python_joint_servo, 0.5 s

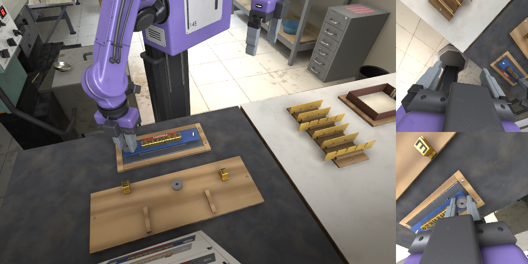R joints 148 5 -50 130 53 -37 -17, 279 -487 39, 0 0 -100, -85 -52 0, 24. L joints 130 3 73 85 102 98 -137, 416 -82 231, 0 0 -100, 0 -100 0, 94. Torso joints 691. Base. Camera 720 -666 526, -48 51 -71, 73 68 -1
right.servo_j([2.578, 0.082, -0.870, 2.267, 0.919, -0.654, -0.289])
right.gripper.move(0.024)
left.servo_j([2.272, 0.046, 1.272, 1.488, 1.774, 1.714, -2.386])
left.gripper.move(0.094)
torso.move(0.691)
base.move(0.000, 0.000, 0.000)

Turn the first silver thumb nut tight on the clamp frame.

right.servo_j([2.412, -0.045, -0.935, 2.261, 1.241, -0.825, 0.930])
right.gripper.move(0.018)
